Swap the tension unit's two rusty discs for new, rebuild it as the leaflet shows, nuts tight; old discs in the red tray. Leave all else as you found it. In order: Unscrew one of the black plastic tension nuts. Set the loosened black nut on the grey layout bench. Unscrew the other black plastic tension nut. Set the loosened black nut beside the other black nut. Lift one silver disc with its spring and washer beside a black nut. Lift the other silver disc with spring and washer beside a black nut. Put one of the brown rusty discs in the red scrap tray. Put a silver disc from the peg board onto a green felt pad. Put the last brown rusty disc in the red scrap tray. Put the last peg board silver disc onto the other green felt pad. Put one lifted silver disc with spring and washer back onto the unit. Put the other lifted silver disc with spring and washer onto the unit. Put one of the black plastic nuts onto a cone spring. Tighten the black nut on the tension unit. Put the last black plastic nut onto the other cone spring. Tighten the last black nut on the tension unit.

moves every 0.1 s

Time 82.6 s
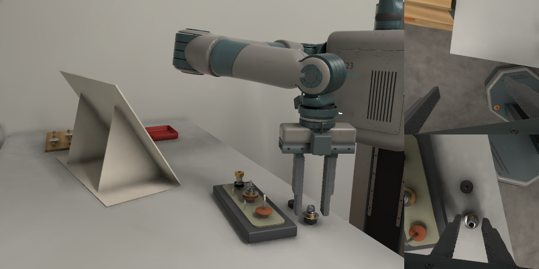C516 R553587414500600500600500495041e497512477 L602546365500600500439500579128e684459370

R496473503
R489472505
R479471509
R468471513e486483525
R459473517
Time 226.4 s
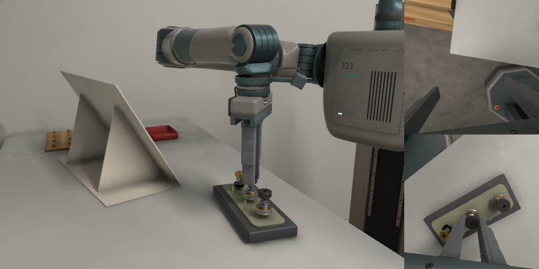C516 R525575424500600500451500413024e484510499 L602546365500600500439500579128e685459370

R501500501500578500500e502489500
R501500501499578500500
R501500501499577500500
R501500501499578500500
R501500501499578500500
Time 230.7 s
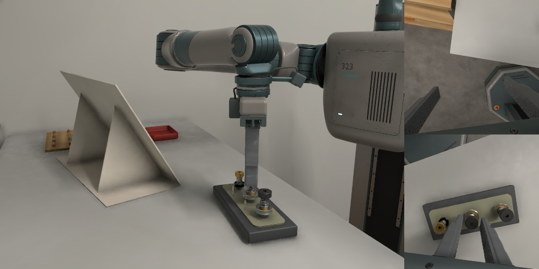C516 R525575424500600500500500400034e484513499 L602546365500600500439500579128e685460370

R501499501500422501500
R500499501500422500500
R500499502500422501500
R500499502500422500500
R500499501500423501500
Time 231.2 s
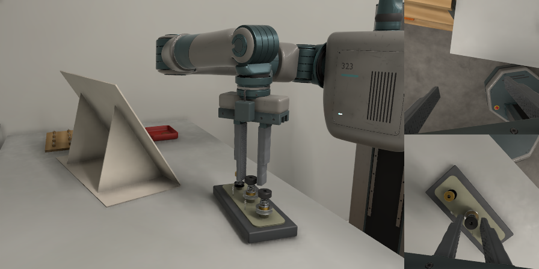C516 R525575424500600499588500453034e484515499 L602546365500600500439500579128e685459370

R500499501500424500500
R501499501500442501500
R501499501500466500466
R500500502500505500500
R500500502500538500500e501495499
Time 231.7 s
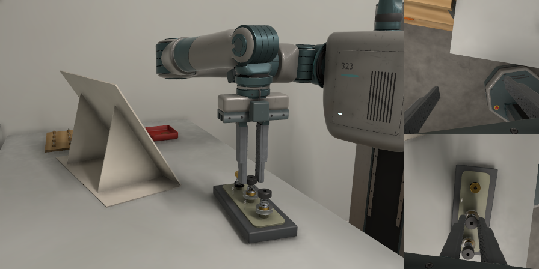C516 R525575424500600500598500520024e484517498 L602546365500600500439500579128e685459370

R501500502500562500500
R501500502500573500500
R501500502500577500500
R501500502500578500500
R501500502500578500500
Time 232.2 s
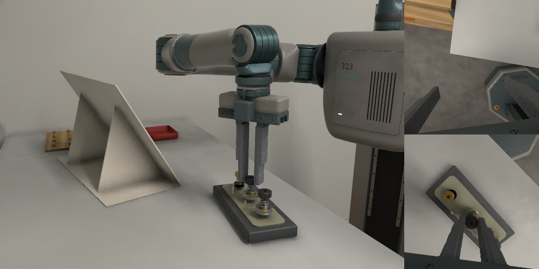C516 R525575424500600500574500433024e484515498 L602546365500600500439500579128e685460370

R501500502500578499500e501492500
R501500502500579499500
R501500501499579499500
R501500501499579500500
R501500501499578500500
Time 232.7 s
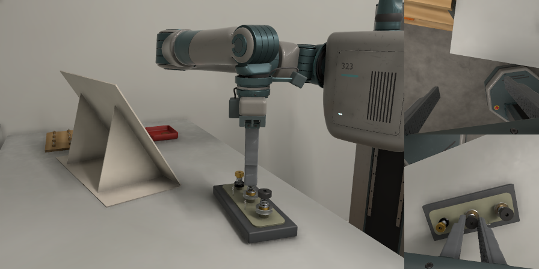C516 R525575424500600500476500403024e484511499 L602546365500600500439500579128e685459370

R501500501499578500500
R501500501499577500500e501490501
R501500501499578500500
R501500501499578500500
R501500501499578500500
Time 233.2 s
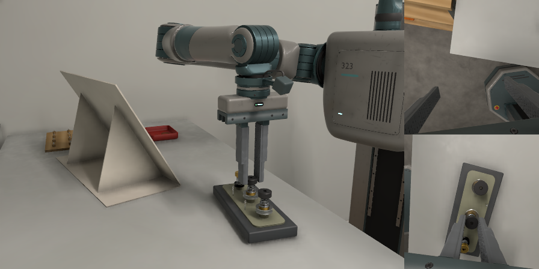C516 R525575424500600500403500476024e485507499 L602546365500600500439500579128e685459370

R501500501499576500500
R501500501499558500500
R501500501500535500500
hold
R501500501500504500500
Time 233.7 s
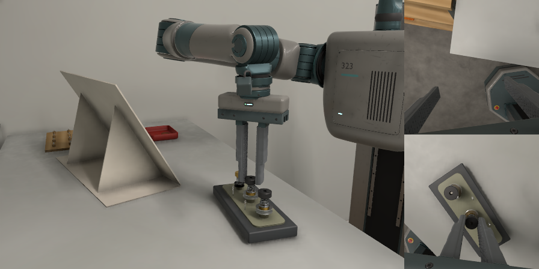C516 R525575424500600500411500546024e485505499 L602546365500600500439500579128e685459370

hold
hold
R501500501500510500500
R501500501500521500500e501495500
R501500501500530500500
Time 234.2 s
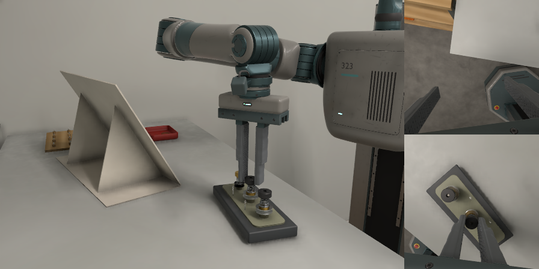C516 R525575424500600500419500558024e485505499 L602546365500600500439500579128e685459370

R501500501500534500500
R501500501500535500500
R501500501500535500500
R501500501500535500500
R501500501500535500500
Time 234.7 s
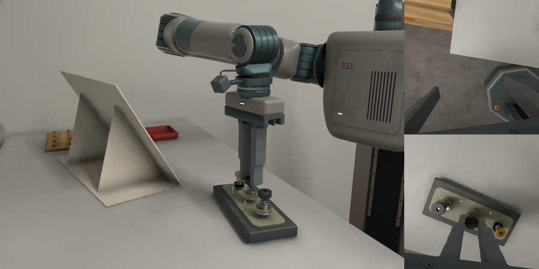C516 R525575424500600500455500589024e486502500 L602546365500600500439500579128e685459370

R501500501500535500500
R501500501500535500500
R501500501500535500500
R501500501499534500500
R501500501500528500500
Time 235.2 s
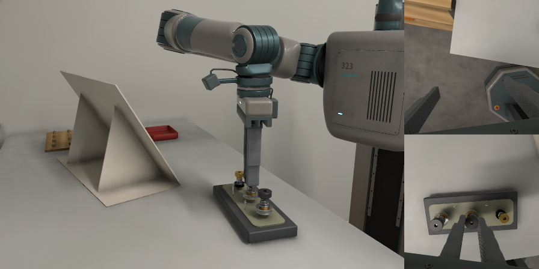C516 R525575424500600500501500600024e486500500 L602546365500600500439500579128e685459370

R501500501500521500500
R500499501500499500500
hold
hold
hold
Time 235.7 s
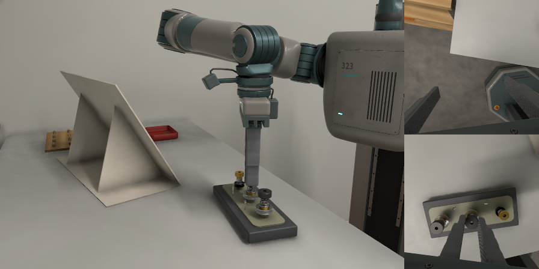C516 R525575424500600500505500600024e486500499 L602546365500600500439500579128e685459370

hold
R500499501500499500517
hold
hold
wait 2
R500493502
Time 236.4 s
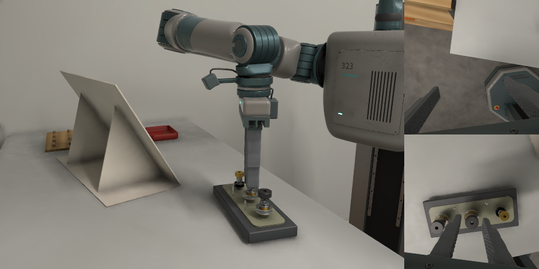C516 R525575424500600500504500600041e486500499 L602546365500600500439500579128e685459370

R501484503499500500519
R502470506
R504458510
R507449516
R511445523
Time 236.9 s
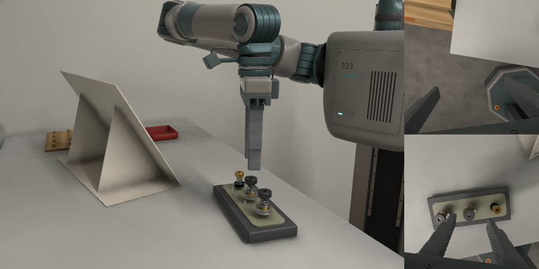C516 R526563426500600499504501600060e487493502 L602546365500600500439500579128e685459370

R514446529
R515450533
R514459532501500500500
R512469528
R508481519
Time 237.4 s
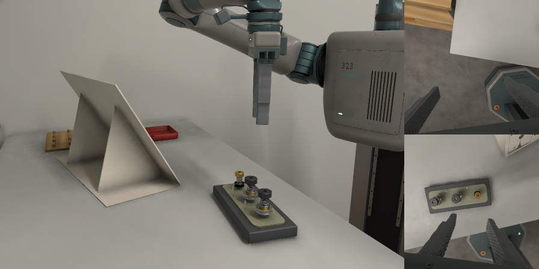C516 R531545438499600499504501600060e488482511 L602546365500600500439500579128e685459370

R505490511
hold
hold
R500499502
hold
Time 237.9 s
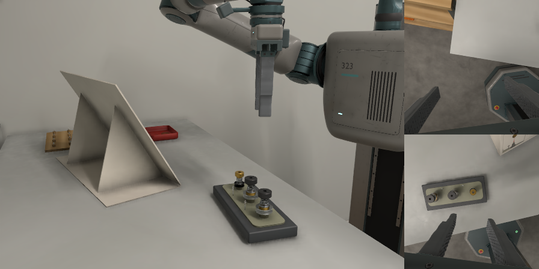C516 R532542440500600500504500600060e488481512 L602546365500600500439500579128e685459370

hold
hold
hold
hold
hold
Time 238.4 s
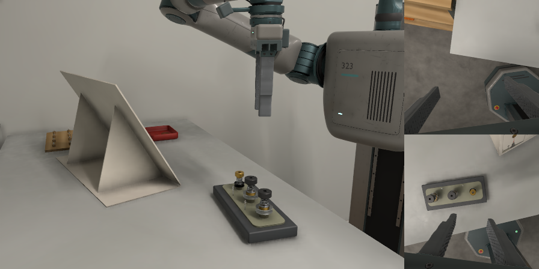C516 R532542440500600500504500600060e488480513 L602546365500600500439500579128e685459370

done
